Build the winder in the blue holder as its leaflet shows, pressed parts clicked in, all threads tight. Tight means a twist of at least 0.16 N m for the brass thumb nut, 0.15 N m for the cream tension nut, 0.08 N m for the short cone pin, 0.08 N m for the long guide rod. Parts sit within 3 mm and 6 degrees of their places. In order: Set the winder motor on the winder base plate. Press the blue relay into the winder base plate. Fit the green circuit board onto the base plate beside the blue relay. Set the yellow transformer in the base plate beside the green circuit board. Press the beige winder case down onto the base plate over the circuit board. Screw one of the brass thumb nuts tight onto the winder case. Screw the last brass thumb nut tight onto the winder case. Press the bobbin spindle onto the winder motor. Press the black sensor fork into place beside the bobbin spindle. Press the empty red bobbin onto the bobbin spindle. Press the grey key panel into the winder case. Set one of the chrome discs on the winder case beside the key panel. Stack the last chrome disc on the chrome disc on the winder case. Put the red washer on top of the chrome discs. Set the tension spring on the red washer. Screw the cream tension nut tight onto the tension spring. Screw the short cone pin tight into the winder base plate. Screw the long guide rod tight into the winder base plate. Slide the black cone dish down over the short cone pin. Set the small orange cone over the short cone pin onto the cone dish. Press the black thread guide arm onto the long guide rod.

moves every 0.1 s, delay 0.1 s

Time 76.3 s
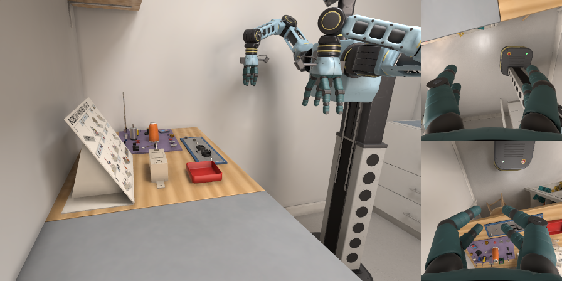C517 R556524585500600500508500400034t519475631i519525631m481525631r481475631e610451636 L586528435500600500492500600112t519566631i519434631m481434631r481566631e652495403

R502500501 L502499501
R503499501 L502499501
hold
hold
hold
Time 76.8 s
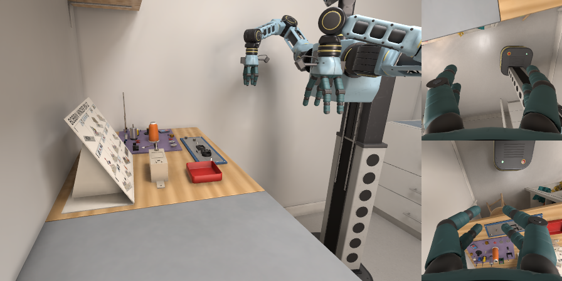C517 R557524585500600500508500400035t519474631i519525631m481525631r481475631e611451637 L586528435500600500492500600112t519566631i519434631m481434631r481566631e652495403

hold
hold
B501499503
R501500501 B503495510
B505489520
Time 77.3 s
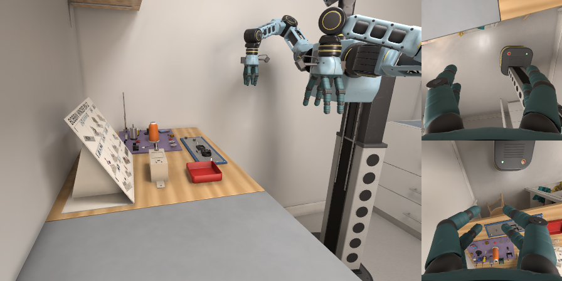C517 R557524585500600500508500400035t519474631i519525631m481525631r481475631e610451637 L586528435500600500492500600112t519566631i519434631m481434631r481566631e652495403

B508484531
B511479541
B514475551
B516470559
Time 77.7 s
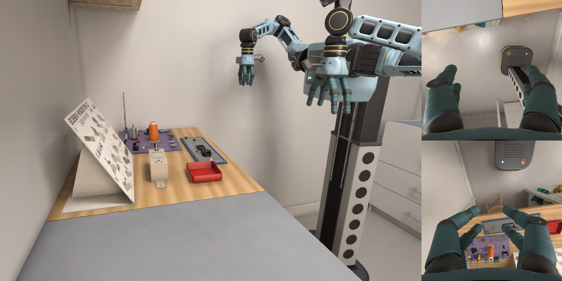C517 R549524583500600500516500401035t519474631i519525631m481525631r481475631e598451639 L591528435500600500484500599112t519566631i519434631m481434631r481566631e658495409

B519467567
B521464573
B522462578
B523459582
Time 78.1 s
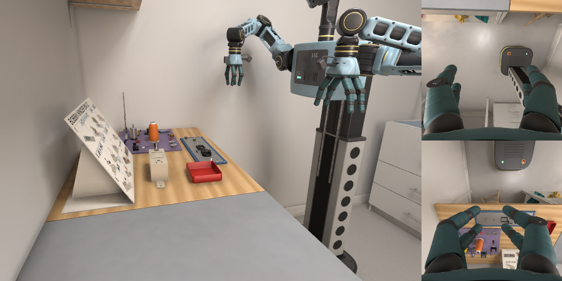C517 R532524576500600500534500406035t519474631i519525631m481525631r481474631e571451640 L600528438500600500466500594112t519566631i519434631m481434631r481566631e672495425

B524458585
B525458586
B525458585
B524458584
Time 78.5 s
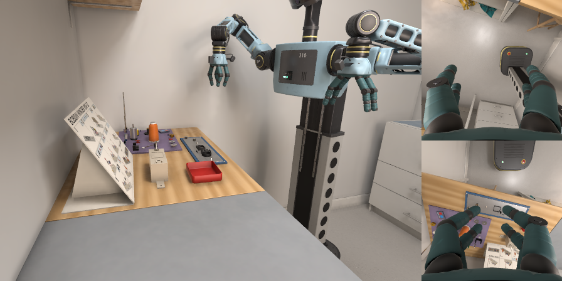C517 R513524563500600500555500416035t519474631i519525631m481525631r481474631e535451633 L612528445500600500445500584112t519566631i519434631m481434631r481566631e685495448

B523460581
B522463577
B520465571
B518468564
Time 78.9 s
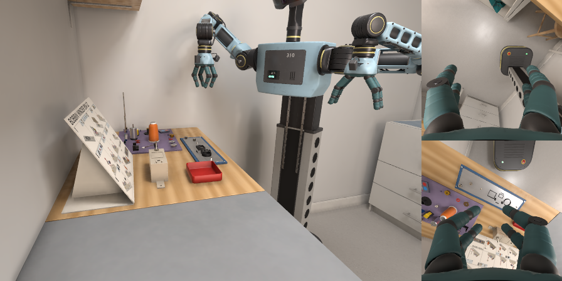C517 R498524545500600500573500431035t519474631i519525631m481525631r481474631e503451619 L621528453500600500427500569112t519566631i519434631m481434631r481566631e691495473

B515472556
B513476548
B510481538
B508486528
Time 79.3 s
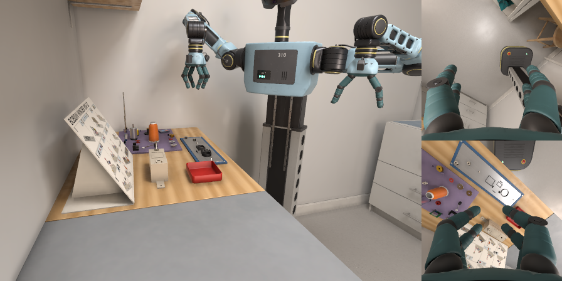C517 R489524531500600500583500444035t519474631i519525631m481525631r481474631e483451605 L626528461500600500417500556112t519566631i519434631m481434631r481566631e692495492

B504491517
hold
hold
hold
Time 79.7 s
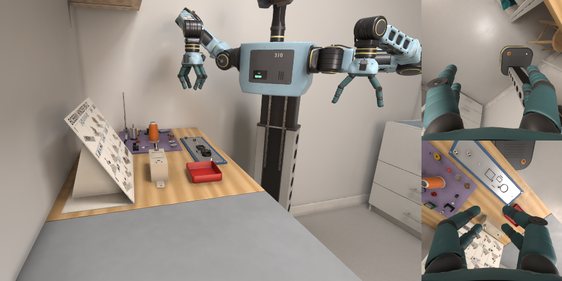C517 R487524525500600500586500449035t519474631i519525631m481525631r481474631e477451599 L627528463500600500414500551112t519566631i519434631m481434631r481566631e692495499

hold
hold
hold
hold
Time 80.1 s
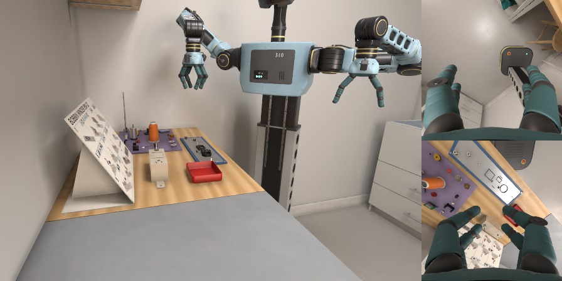C517 R488524526500600500586500449035t519474631i519525631m481525631r481474631e477451599 L628528463500600500414500551112t519566631i519434631m481434631r481566631e692495498

hold
hold
hold
hold
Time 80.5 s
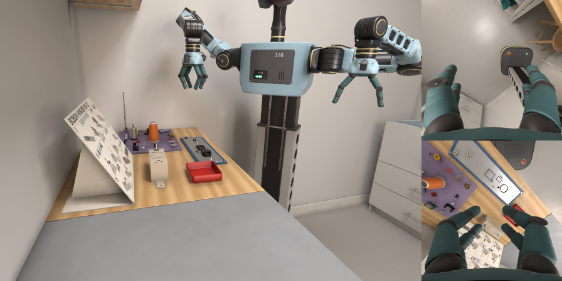C517 R488524526500600500586500449035t519474631i519525631m481525631r481474631e477451599 L628528463500600500414500551112t519566631i519434631m481434631r481566631e692495498

hold
R496499503499501500500
R487496506499505501500
R474493511497509502500
R461491518496514503500
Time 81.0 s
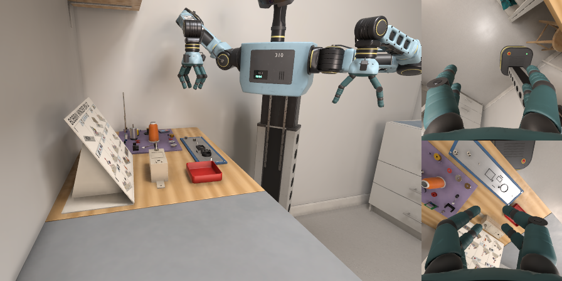C517 R486524526500600500585500448035t519474631i519526631m481526631r481474631e477452601 L628528463500600500414500551112t519566631i519434631m481434631r481566631e692495498

R451492524495518503500
R446495531496520502500e495531541
R447502534496521500500e492541539
R452510533497520498500e490549535
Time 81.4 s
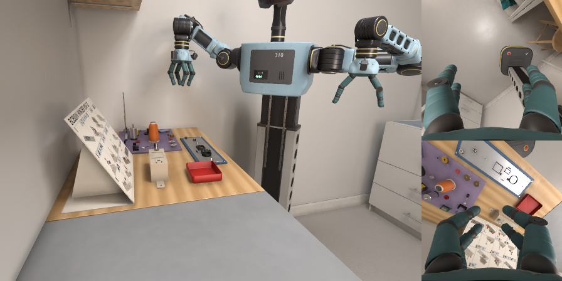C517 R472521533497600495575498433035t519474631i519526631m481526631r481474631e476459612 L628528463500600500414500551112t519566631i519434631m481434631r481566631e692495498

R460518528499518497500e488553526
R470525521501514497500e486556514
R480528512503510497500e484555502
R489528503505506498500e482551491
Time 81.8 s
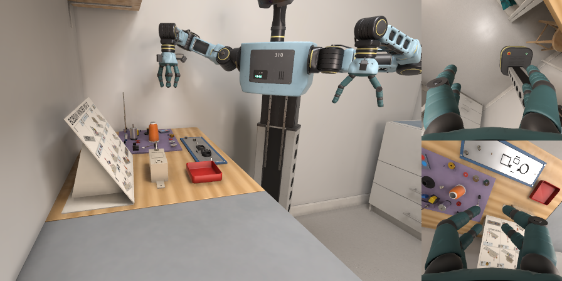C517 R458525543500600491559493420035t519474631i519526631m481526631r481474631e473475622 L628528463500600500414500551112t519566631i519434631m481434631r481566631e692495498

R494525495505503499500e482544484
R498520490506500501500e484535479
R500515489505499502500e488525479
R501509491504498503500
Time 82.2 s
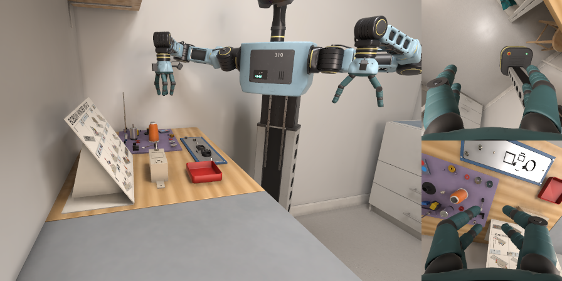C517 R455534543502600496555495417035t519474631i519526631m481526631r481474631e467490619 L628528463500600500414500551112t519566631i519434631m481434631r481566631e692495498

R502505495
hold
hold
hold
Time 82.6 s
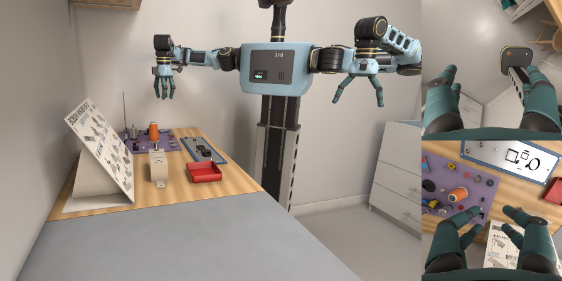C517 R455537540500600500556500417035t519474631i519526631m481526631r481474631e465494615 L628528463500600500414500551112t519566631i519434631m481434631r481566631e692495498

hold
hold
hold
R491506507
R479513515
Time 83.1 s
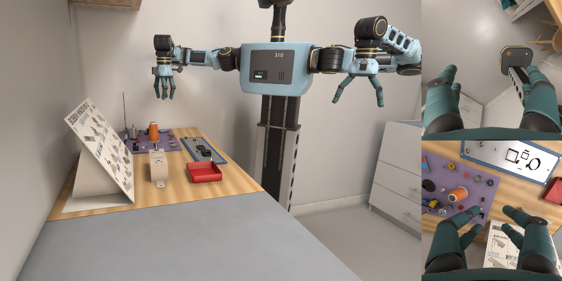C517 R455537540500600500557500417035t519474631i519526631m481526631r481474631e465494615 L628528463500600500414500551112t519566631i519434631m481434631r481566631e692495498

R465523526501500500500
R454530534
R446535539
R440539543
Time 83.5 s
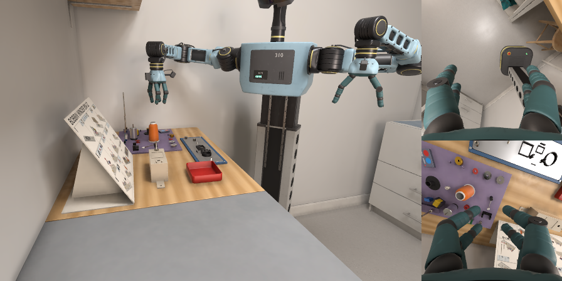C517 R444544548501600500557500418035t519474631i519526631m481526631r481474631e468490620 L628528463500600500414500551112t519566631i519434631m481434631r481566631e692495498

R437541545
R437542546
R440542544
R445543541
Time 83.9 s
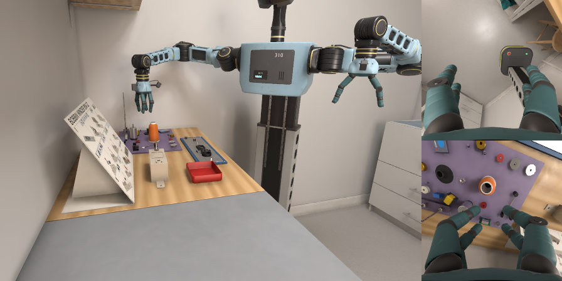C517 R424558563502600500557499418035t519474631i519526631m481526631r481474631e470488622 L628528463500600500414500551112t519566631i519434631m481434631r481566631e692495498

R454542535
R463540528
R475535519
R486529511
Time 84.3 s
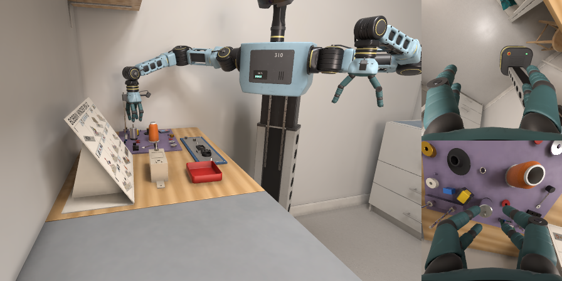C517 R410572574501600500557499418035t519474631i519526631m481526631r481474631e467492619 L627528463500600500414500551112t519566631i519434631m481434631r481566631e692495498

R494520505
R498511502
hold
hold
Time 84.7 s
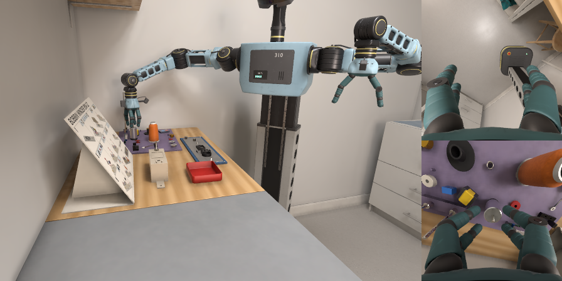C517 R407578576501600500557500418035t519474631i519526631m481526631r481474631e466496617 L627528463500600500414500551112t519566631i519434631m481434631r481566631e692495498

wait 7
R502499500
hold
hold
hold
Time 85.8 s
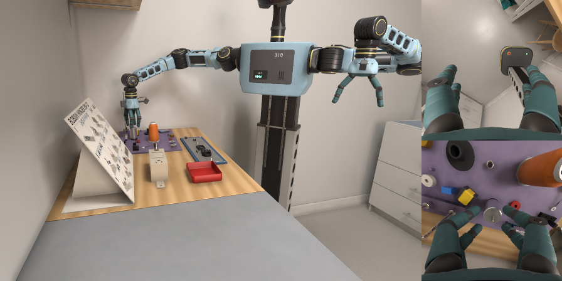C517 R407579576500600500557500418035t519474631i519526631m481526631r481474631e466496617 L627528463500600500414500551112t519566631i519434631m481434631r481566631e692495498

R501506499
R502512499
R502517499
R502518499
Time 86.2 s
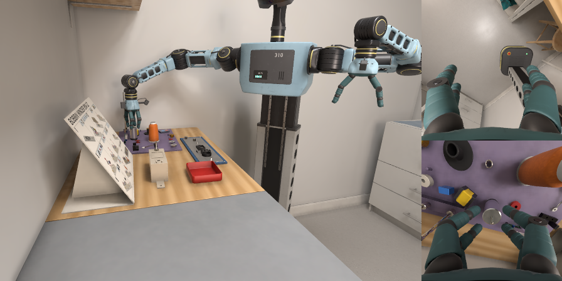C517 R407581576500600500556500417035t519474631i519526631m481526631r481474631e466497616 L627528463500600500414500551112t519566631i519434631m481434631r481566631e692495498

R501516500
R501512501
R501508501
R501505500
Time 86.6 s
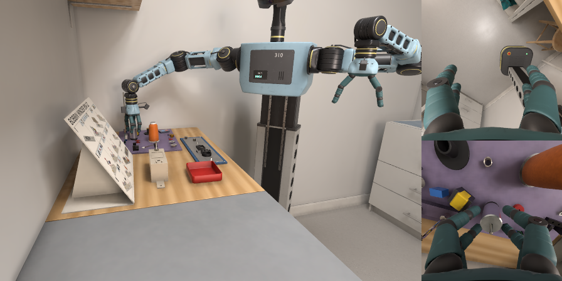C517 R407586576500600500556500417035t519474631i519526631m481526631r481474631e465500615 L627528463500600500414500551112t519566631i519434631m481434631r481566631e692495498

hold
hold
hold
Rt500511500i500488500m500488500r500512500
Rt500512500
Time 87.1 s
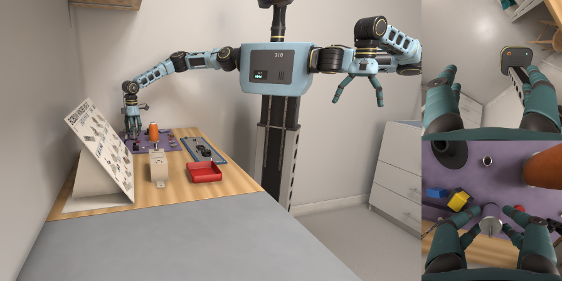C517 R407587575500600500557500418035t519474631i519526631m481526631r481474631e465500615 L627528463500600500414500551112t519566631i519434631m481434631r481566631e692495498

Rt500512500i500488500m500488500r500512500
Rt500506498i500489496m500489496r500511496
Rt500515492i500475486m500475486r500526486
Rt500524485i500464474m500463474r500538473
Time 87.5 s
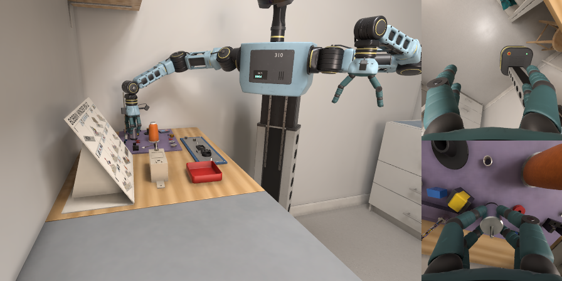C517 R407587576500600500557500417014t519485631i519515631m481515632r481484632e465500615 L627528463500600500414500551112t519566631i519434631m481434631r481566631e692495498

Rt500522487i500466477m500466477r500536476
Rt499523487i500465475m500465475r500537474
Ri500465474m500464474r500537473
hold
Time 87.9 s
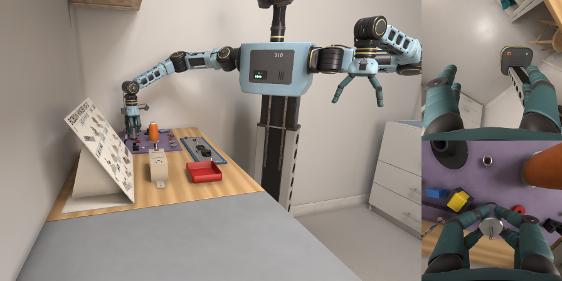C517 R407587575500600500557500418005t521490627i519511629m481512629r481487630e465500615 L627528463500600500414500551112t519566631i519434631m481434631r481566631e692495498

hold
R502489500
R503478499499499500500
R509464494499496500500
R517457487499493500500
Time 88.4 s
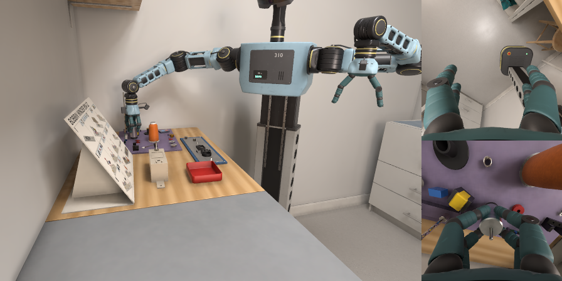C517 R407585575500600500557500418004t521491627i519511629m481512629r481487630e465499615 L627528463500600500414500551112t519566631i519434631m481434631r481566631e692495498

R532459474500489500500
R545467462500486500500
R556479452500483500500
R561489448500481500500
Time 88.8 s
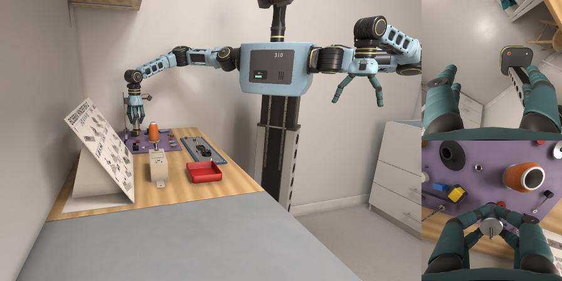C517 R415573568500600500565500424004t521491627i519511629m481512629r481487630e467493619 L627528463500600500414500551112t519566631i519434631m481434631r481566631e692495498

R564496447500480499500
R565499448500479499500
R567500451499478499500
R569499454499477500500
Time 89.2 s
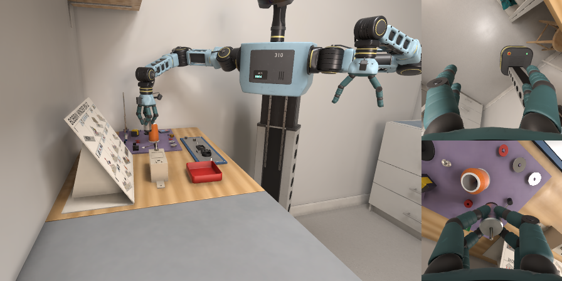C517 R434570551499600501580501440004t521491627i519511629m481512629r481487630e466495617 L627528463500600500414500551112t519566631i519434631m481434631r481566631e692495498

R572499459499477500500
R574499464500478500500e493526475
R576500469500478499500e494526471
R578500473500479499500e495527468
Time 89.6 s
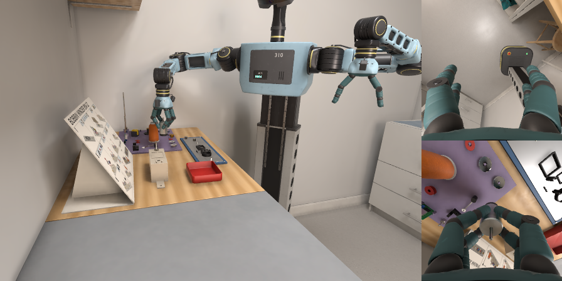C517 R456570535499600500593501462004t521491627i519511629m481512629r481487630e463503611 L628528463500600500414500551112t519566631i519434631m481434631r481566631e692495498

R579500476499479499500e497528464
R578501478499481499500
R574505480499482499500
R568511482500485499500
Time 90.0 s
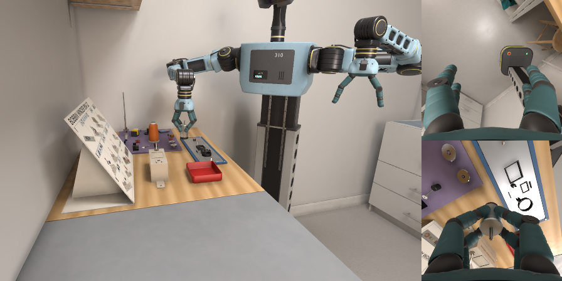C517 R481571526499600500599501485004t521491627i519511629m481512629r481487630e462512600 L628528463500600500414500551112t519566631i519434631m481434631r481566631e692495498

R554519485500488500500
R540525490500491500500
R523528495500494500500
R512525499
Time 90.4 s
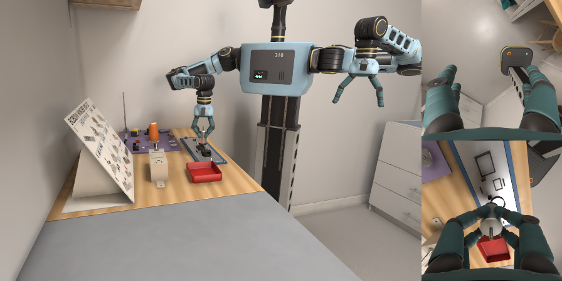C517 R500576519499600500600501500004t521491627i519511629m481512629r481487630e464523586 L628528463500600500414500551112t519566631i519434631m481434631r481566631e692495498

R504518501
R501509501
hold
hold
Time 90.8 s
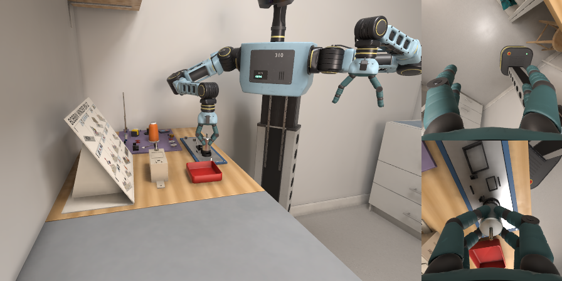C517 R503583519499600500600501503004t521491627i519511629m481512629r481487630e465526585 L628528463500600500414500551112t519566631i519434631m481434631r481566631e692495498

hold
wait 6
R499500501
hold
hold
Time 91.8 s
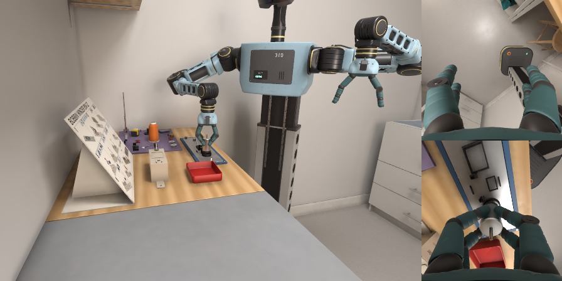C517 R503583519499600500600501503004t521491627i519511629m481512629r481487630e465526585 L628528463500600500414500551112t519566631i519434631m481434631r481566631e692495498

hold
R501500502499500499500
R501501503
R501501502500499499500
R500501502
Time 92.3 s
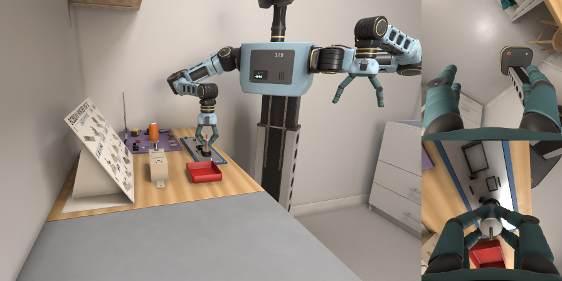C517 R503584519500600499600500503004t521491627i519511629m481512629r481487630e465526586 L628528463500600500414500551112t519566631i519434631m481434631r481566631e692495498

R500501501
R500501501
R500501501
R500501501
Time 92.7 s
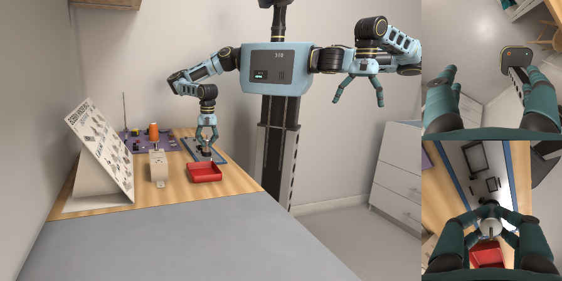C517 R503585519500600500600500504004t521491627i519511629m481512629r481487630e465526586 L628528463500600500414500551112t519566631i519434631m481434631r481566631e692495498

R500502501
R500502501
hold
R500500501
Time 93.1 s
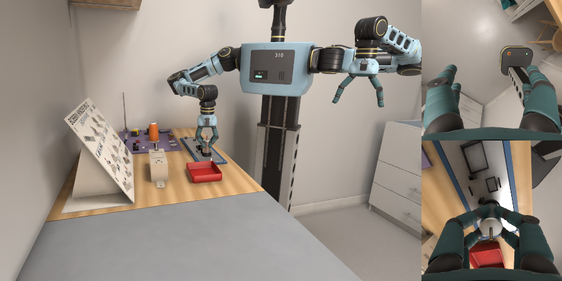C517 R503585519500600500600500504004t521491627i519511629m481512629r481487630e466527586 L628528463500600500414500551112t519566631i519434631m481434631r481566631e692495498

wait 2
R500501501
R500503501
R500505501500501500500
R500505501
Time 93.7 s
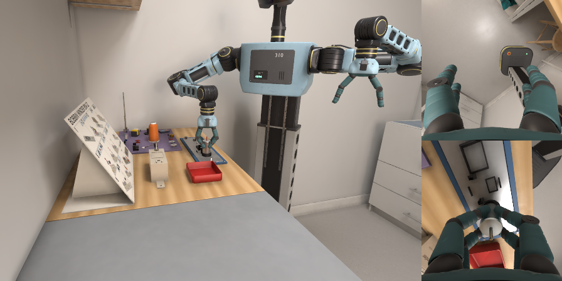C517 R503586519500600500600500504004t521491627i519511629m481512629r481487630e466527586 L628528463500600500414500551112t519566631i519434631m481434631r481566631e692495498

R500504501
hold
R500502501
hold
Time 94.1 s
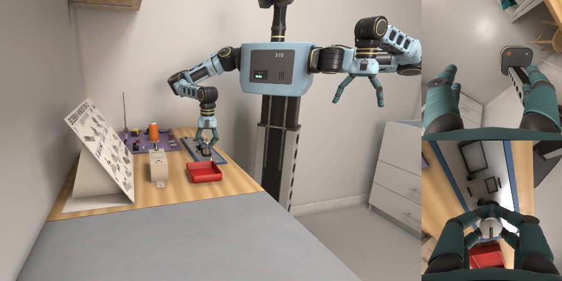C517 R503587519500600500600500503004t521491627i519511629m481511629r481487630e466527586 L628528463500600500414500551112t519566631i519434631m481434631r481566631e692495498

hold
R500500501t498521487i500463472m500462471r500540470
R500499501r500539470
Rt498514492i500472482m500471481r500531480
Rt498499500i500493496m500492496r500510495
Rt498488504i500510502m500509502r500493501
Rt498486504i500512502m500512502r500491501
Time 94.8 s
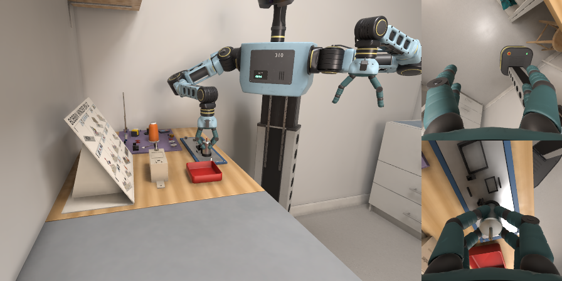C517 R503587519500600500600500503005t521490627i519511629m481512629r481486630e466527586 L628528463500600500414500551112t519566631i519434631m481434631r481566631e692495498

Rt498486504i500513503m500513502r500491502
Rt499493501i500509502r500493501
Rt499499500i500503501m500503500r500498500
Ri500499500m500499500
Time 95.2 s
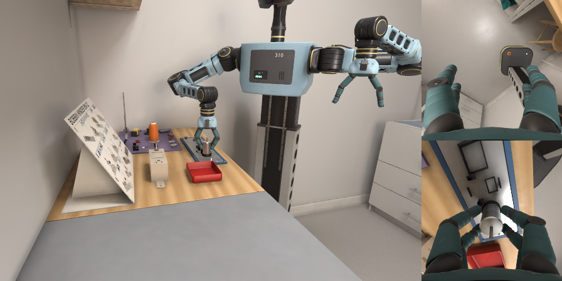C517 R503587519500600500600500503032t519475632i519524631m481524631r481477631e466527586 L628528463500600500414500551112t519566631i519434631m481434631r481566631e692495498

Rt500502500
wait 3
R500487501
R498473502500499501500t500502500i500498500m500499500r500501500
R491457506499493501500t500505498i500493498m500493498r500506498
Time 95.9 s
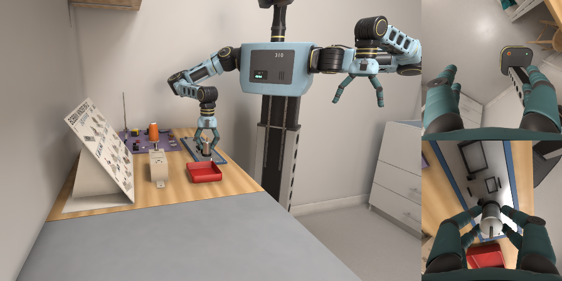C517 R503587519500600500600500503030t518477631i519523631m481523631r481477631e466527586 L628528463500600500414500551112t519566631i519434631m481434631r481566631e692495498

R481449512499485500500t500501500i500499500m500499500r500501500
R464451522499474500500i500499500r500501500
R447458530499466499500t500499501i500502501m500502501r500499501
R435468537498458499500i500501500
